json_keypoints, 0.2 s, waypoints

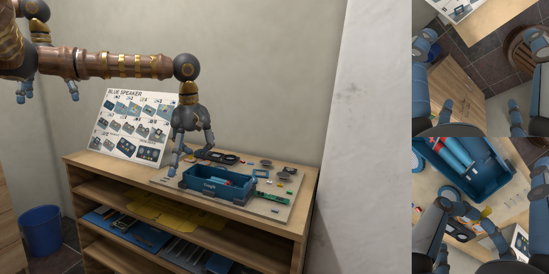R 639 -250 85, 15 -2 -99, 19 98 1, 7, tips 0 -13 163, 126 0 173, 0 14 163, -131 0 170. L 609 297 261, 0 0 -100, 0 -100 0, 195, tips 0 110 179, 110 0 179, 0 -110 179, -110 0 179. Camera -52 -509 373, 91 29 -29, 30 -95 1
{"right": {"points": [621.1, -247.2, 204.1, 636.0, -263.2, 85.3, 641.2, -236.6, 85.4], "thumb": [0.0, -13.0, 163.0], "index": [125.5, 0.0, 173.2], "middle": [0.1, 13.7, 163.4], "ring": [-130.9, 0.0, 169.6]}, "left": {"points": [609.5, 296.8, 381.4, 609.4, 189.0, 261.5, 609.2, 404.4, 261.3], "thumb": [0.0, 109.8, 178.8], "index": [109.9, 0.0, 178.8], "middle": [0.0, -109.8, 178.8], "ring": [-109.8, 0.0, 178.8]}}

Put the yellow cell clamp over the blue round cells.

{"right": {"points": [592.4, -288.5, 199.9, 607.3, -301.1, 81.1, 611.2, -281.5, 81.2], "thumb": [0.0, -7.7, 159.1], "index": [129.8, 0.0, 169.8], "middle": [0.1, 4.6, 157.2], "ring": [-124.7, 0.0, 172.9]}, "left": {"points": [609.7, 296.3, 381.6, 609.7, 188.7, 261.5, 609.6, 404.1, 261.7]}}
